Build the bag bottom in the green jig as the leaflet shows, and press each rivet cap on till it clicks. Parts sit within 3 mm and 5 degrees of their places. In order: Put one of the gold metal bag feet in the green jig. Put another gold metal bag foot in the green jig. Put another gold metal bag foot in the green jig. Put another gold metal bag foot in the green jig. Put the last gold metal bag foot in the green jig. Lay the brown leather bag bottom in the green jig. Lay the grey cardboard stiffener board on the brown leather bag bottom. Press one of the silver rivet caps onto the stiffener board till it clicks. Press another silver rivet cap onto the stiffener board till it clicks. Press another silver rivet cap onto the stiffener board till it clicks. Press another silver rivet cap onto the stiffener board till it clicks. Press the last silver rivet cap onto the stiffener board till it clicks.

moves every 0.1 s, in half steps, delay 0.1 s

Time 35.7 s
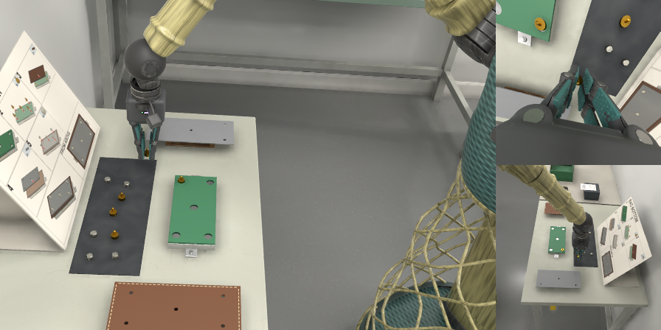C539 R461712519499600500400499494011e538565546

R599498462
R601498462
R593498465
R583500468
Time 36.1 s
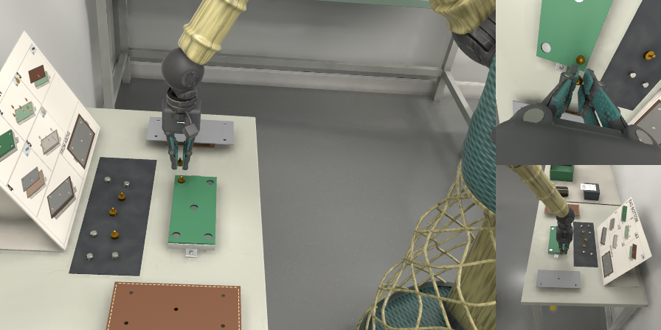C539 R482711511498600500400498494011e546555539

R563506476
R544514483
R523522491
R506528497
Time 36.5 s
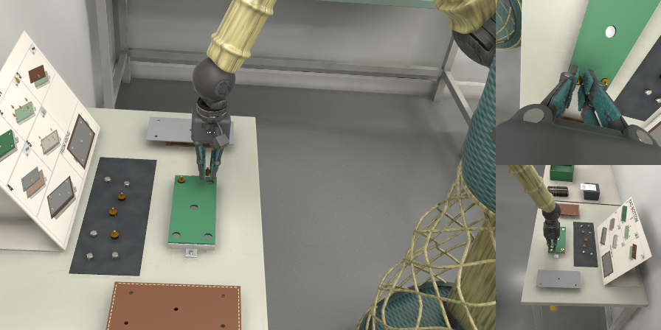C539 R496713506499600500400499494011e551551533

R500526500
R500520500
hold
R500502500
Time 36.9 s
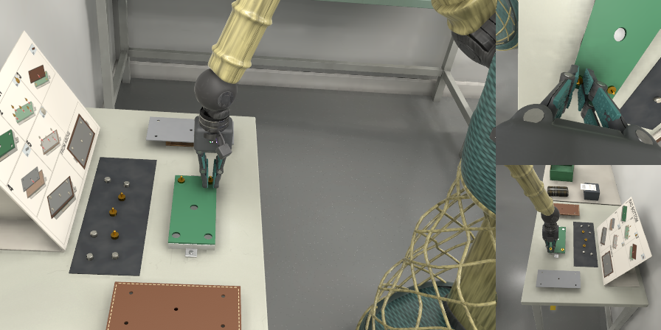C539 R497718505499600500400499494011e548555531

hold
hold
R500498500500500500511
hold
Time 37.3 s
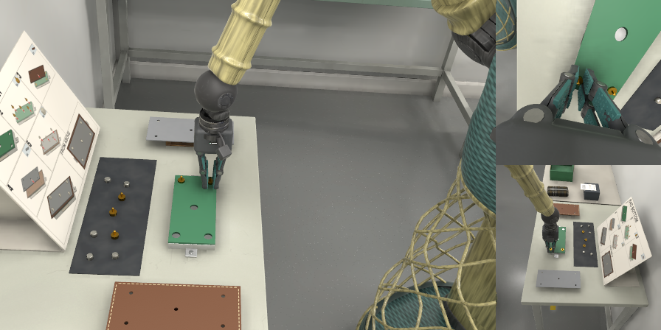C539 R497718505499600500400499494011e548555531

hold
hold
hold
R500488498
R498476498
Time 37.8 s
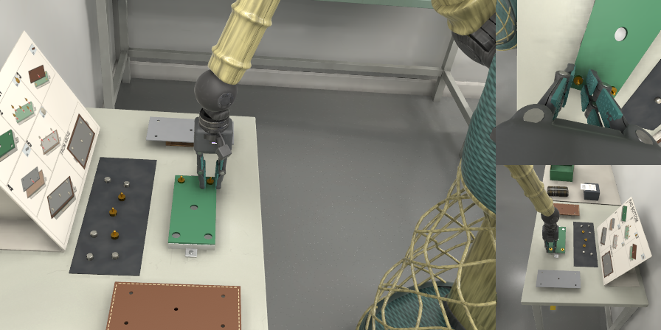C539 R497718505499600500400499494022e548555531

R490470497
R479474493e506492503
R457484487e494508499
R438494482e480524498
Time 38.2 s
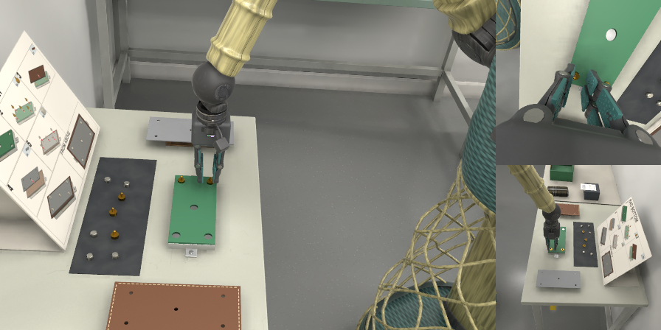C539 R494713505499600500400499494022e550552533

R420500476e470536496
R409500472e466544496
R405500472e465548494
R405498472e465550492
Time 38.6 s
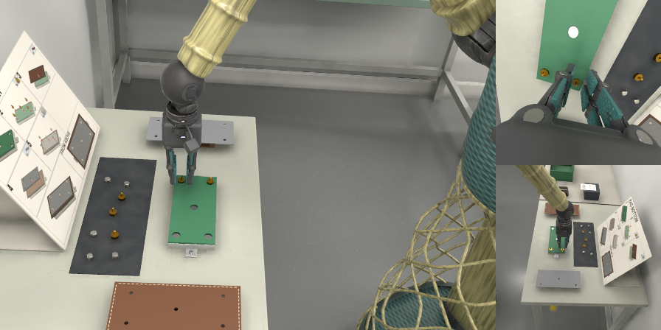C539 R478712500500600500400500494022e544559532

R407500472e465552488
R412504475e467556488
R424510478e469554488
R442516483e473550489
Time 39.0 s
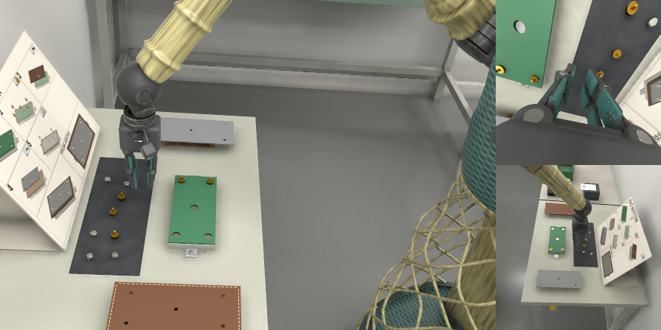C539 R458712494500600500400500494022e537571530

R465520488e483536492
R485520494e489524495
Re494510497
hold
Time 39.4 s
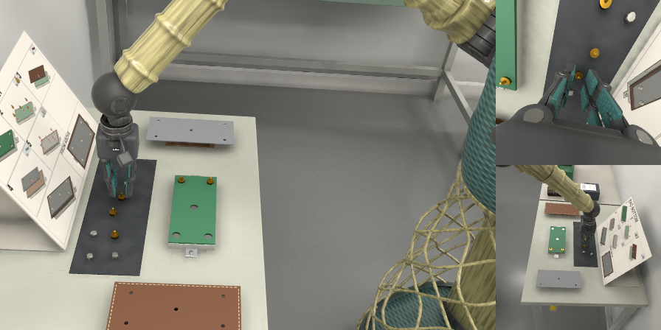C539 R449716491500600500400500494022e532580528

R502498500
hold
R500502500
R500506500500502500500
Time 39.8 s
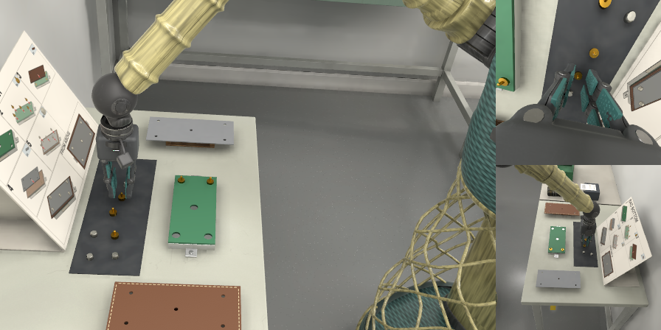C539 R449717491499600500400499494022e532580528

R502512500
R502516498
R502518498
R500516500
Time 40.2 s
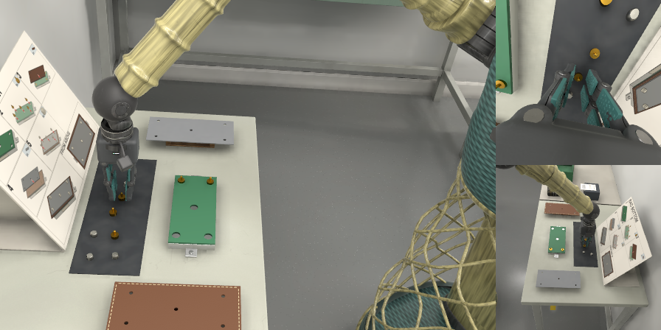C539 R449719491499600500400499495022e531581527

R500512500
hold
hold
R500498500500500500478
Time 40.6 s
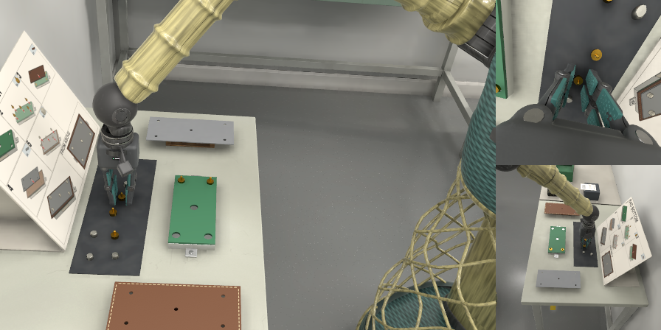C539 R449722491499600500400499495022e531583527

hold
hold
hold
R502498498
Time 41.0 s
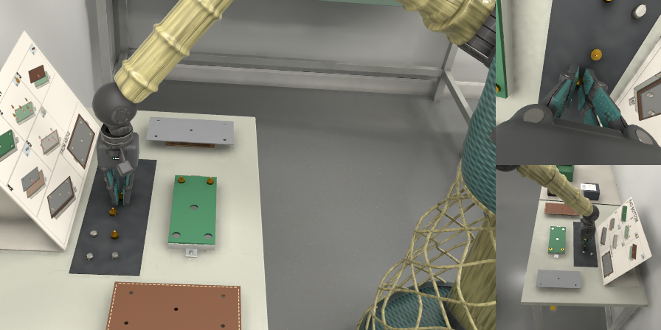C539 R449722491500600500400500495011e531583527

R502488498
R502474498
R504458499
R510452499
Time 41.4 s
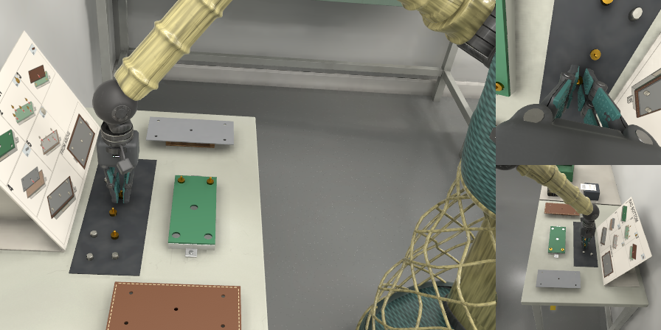C539 R449719491499600500400499495011e531581527

R529462496
R550478490
R570490487
R587496483
